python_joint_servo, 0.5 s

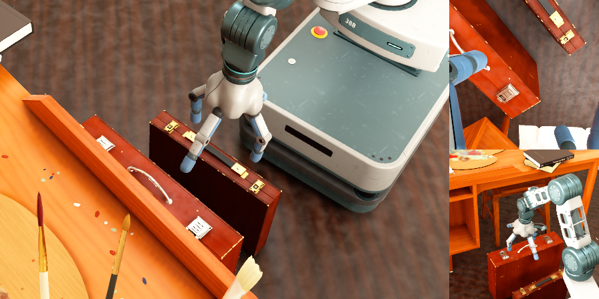R joints 22 -22 25 115 0 35 -89, 588 -65 508, 8 0 -100, 3 100 0, 122, tips 0 -69 157, 124 0 138, 0 72 158, -124 0 138. Torso joints 233. Camera 1275 294 1459, -55 -28 -79, -57 82 10
arm.servo_j([0.388, -0.387, 0.442, 2.012, 0.005, 0.611, -1.548])
arm.gripper.move(0.122)
arm.move_thumb(0.000, -0.069, 0.157)
arm.move_index(0.124, 0.000, 0.138)
arm.move_middle(0.000, 0.072, 0.158)
arm.move_ring(-0.124, 0.000, 0.138)
torso.move(0.233)

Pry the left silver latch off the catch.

arm.servo_j([0.309, -0.348, 0.704, 1.755, 0.035, 0.482, -1.481])
arm.gripper.move(0.078)
arm.move_thumb(0.000, -0.046, 0.157)
arm.move_middle(0.000, 0.049, 0.158)
